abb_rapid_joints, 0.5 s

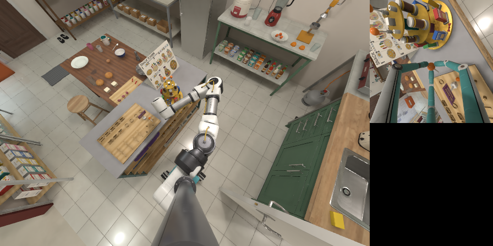R joints 85 68 -106 136 37 -86 -41, 549 -338 209, 53 -30 -79, -30 81 -51, 19, tips 0 -16 199, 14 7 199, -14 8 199. Torso joints 481. Base. Head -50 68. Camera 13 -53 1120, 24 -28 -93, -76 -65 0
MoveAbsJ [85.3,68.1,-105.6,135.9,36.6,-86.1,-41.3], vmax, fine, tool0;
g_MoveTo 18.5;
Set_thumb [0.0,-15.6,199.3];
Set_index [13.6,7.5,199.2];
Set_middle [-13.8,7.8,199.4];
Set_torso [480.6];
Set_base [0.0,0.0,0.0];
Set_head [-49.6,67.9];

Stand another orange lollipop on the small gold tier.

MoveAbsJ [92.2,73.6,-110.9,135.4,30.7,-90.6,-65.6], vmax, fine, tool0;
g_MoveTo 3.6;
Set_thumb [0.0,-8.2,197.0];
Set_index [5.3,1.2,196.2];
Set_middle [-5.3,2.0,196.4];
Set_torso [478.5];
Set_base [0.0,-0.1,0.0];
Set_head [-49.5,67.9];
